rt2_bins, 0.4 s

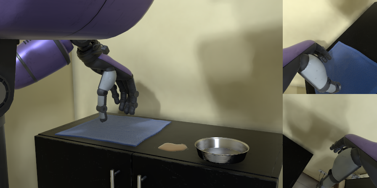R 814 -400 314, 0 0 -100, 100 0 0, 168, tips 26 -19 216, 37 182 218, 7 183 219, -22 184 213, -49 181 180. L 778 249 66, 0 0 -100, -98 21 0, 115, tips 27 -11 218, 37 -152 219, 7 -153 219, -22 -154 213, -48 -157 191. Camera -237 -410 351, 86 47 -18, 48 -88 -1

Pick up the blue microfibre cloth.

0 128 128 128 128 128 128 0 128 128 128 128 128 128 128 128 128 128 128 128 128 128 128 129 129 103 128 128 128 100 128 124 128 128 131 128 128 130 128 128 129 128 128 130 128
